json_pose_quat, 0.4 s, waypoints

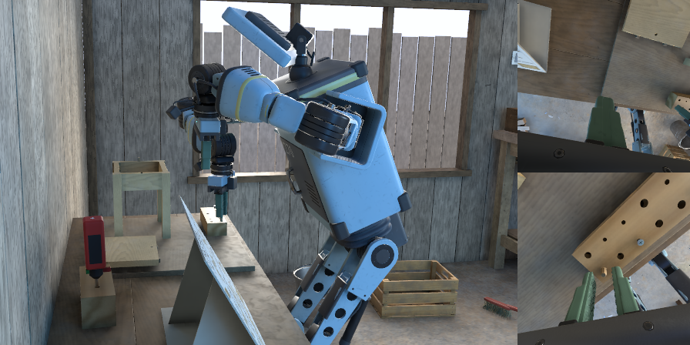R 324 -17 885, -1 0 -100, -51 -86 0, 22. L 419 321 1104, 1 -12 -99, 1 -99 12, 0. Base. Camera 622 1818 1405, -21 -95 -21, -98 21 2
{"right": {"position": [0.324, -0.017, 0.885], "rotation": [0.000, -0.965, 0.262, 0.004], "gripper": 0.022}, "left": {"position": [0.419, 0.321, 1.104], "rotation": [0.058, 0.998, 0.003, 0.003], "gripper": 0.000}, "base": [0.000, 0.000, 0.000]}

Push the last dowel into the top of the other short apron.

{"right": {"position": [0.324, -0.017, 0.871], "rotation": [0.001, -0.965, 0.262, 0.003]}}
